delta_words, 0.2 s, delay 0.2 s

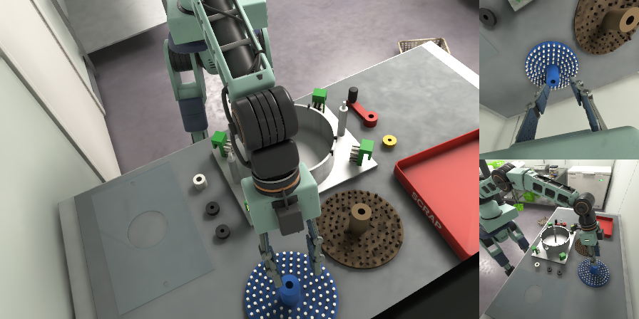R 3 605 224, 8 95 -32, 97 0 24, 52. Base. Camera 1578, -12 80 59, 99 14 0

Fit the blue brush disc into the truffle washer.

R left 8 down 7 near 8 tipnear 1 cw 1 B500500500
